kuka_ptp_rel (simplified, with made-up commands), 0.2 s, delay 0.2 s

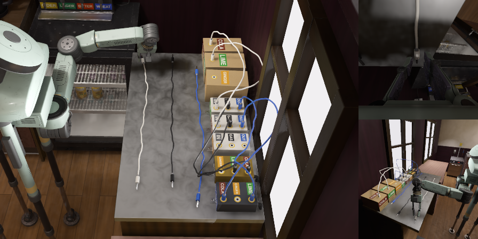R joints -92 108 84 86 100 105 90, 553 508 50, -19 43 -88, -97 -20 12, 27. Torso joints 607. Base. Camera 693 -1164 1433, 2 67 -74, 100 0 3

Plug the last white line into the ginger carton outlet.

PTP_REL {A1 0.15, A2 -0.31, A3 0.61, A4 0.27, A5 0.39, A6 -0.24, A7 -0.51}
